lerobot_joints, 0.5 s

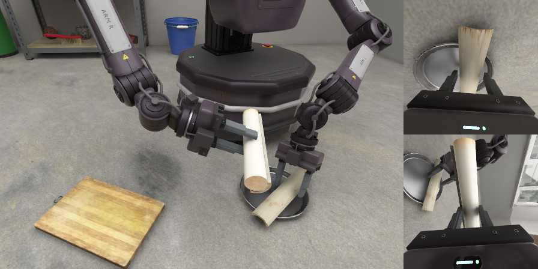R joints 14 94 -72 108 26 38 151, 409 -295 224, 57 78 -27, 16 22 96, 37. L joints 51 4 -90 70 -45 -35 59, 437 -134 30, 22 -29 -93, 95 26 14, 61. Torso joints 54. Camera 710 -579 524, -71 40 -58, 48 88 2
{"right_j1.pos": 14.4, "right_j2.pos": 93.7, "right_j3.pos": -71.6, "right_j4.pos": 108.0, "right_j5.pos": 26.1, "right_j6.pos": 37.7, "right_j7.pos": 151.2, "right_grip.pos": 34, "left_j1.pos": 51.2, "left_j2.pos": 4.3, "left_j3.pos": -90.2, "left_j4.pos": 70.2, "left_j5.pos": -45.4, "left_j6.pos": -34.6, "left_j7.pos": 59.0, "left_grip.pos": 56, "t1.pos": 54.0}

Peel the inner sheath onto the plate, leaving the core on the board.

{"right_j1.pos": 12.7, "right_j2.pos": 88.1, "right_j3.pos": -73.5, "right_j4.pos": 102.2, "right_j5.pos": 36.9, "right_j6.pos": 43.2, "right_j7.pos": 155.0, "right_grip.pos": 26, "left_j1.pos": 51.7, "left_j2.pos": 8.9, "left_j3.pos": -81.4, "left_j4.pos": 76.7, "left_j5.pos": -55.6, "left_j6.pos": -27.0, "left_j7.pos": 67.6, "left_grip.pos": 51, "t1.pos": 54.3}
